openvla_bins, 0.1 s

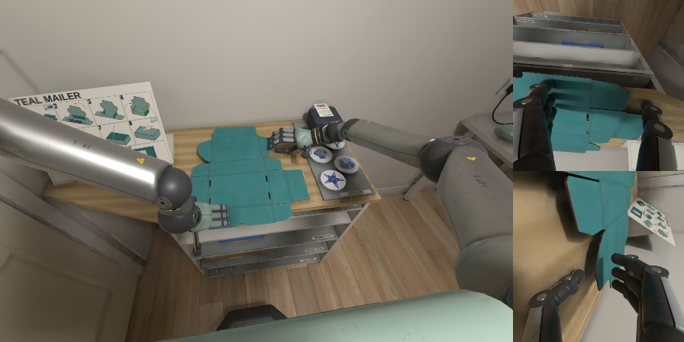R 79 -101 822, -90 17 41, -43 -52 -74, 40, tips 0 -30 145, 23 27 146, 0 27 146, -23 27 146. L -167 149 641, -3 26 97, -99 11 -6, 126, tips 0 75 145, 23 -75 146, 0 -74 147, -23 -74 147. Base. Head -8 50. Camera 608, 0 -64 -77

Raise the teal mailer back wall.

123 128 128 128 128 128 81 128 128 128 128 128 128 128 128 128 128 128 128 128 128 128 128 128 128 255 128 128 128 128 128 128 128 128 128 128 128 128 128 128 128 128 128
